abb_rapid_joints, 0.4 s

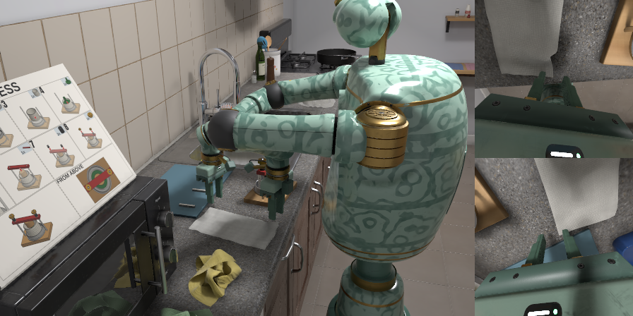R joints 79 25 -94 84 106 -94 -67, 487 -114 49, 0 0 -100, 40 92 0, 34. L joints 95 -1 -118 111 99 -75 113, 282 -39 51, 3 -2 -100, -39 -92 0, 33. Torso joints 429. Base. Camera 128 1126 726, 20 -90 -39, -98 -21 -4
T_ROB_R: MoveAbsJ [79.0,24.7,-94.2,84.4,105.9,-94.3,-66.8], vmax, fine, tool0;
T_ROB_R: g_MoveTo 34.2;
T_ROB_L: MoveAbsJ [95.1,-0.9,-117.8,111.4,99.3,-74.7,113.0], vmax, fine, tool0;
T_ROB_L: g_MoveTo 33.2;
Set_torso [429.4];
Set_base [0.0,0.0,0.0];

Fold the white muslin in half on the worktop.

T_ROB_R: MoveAbsJ [82.8,24.6,-96.5,88.9,108.1,-95.6,-46.1], vmax, fine, tool0;
T_ROB_R: g_MoveTo 42.2;
T_ROB_L: MoveAbsJ [97.3,7.9,-116.9,118.3,94.8,-74.4,97.1], vmax, fine, tool0;
T_ROB_L: g_MoveTo 42.2;
Set_base [0.0,-0.1,0.0];
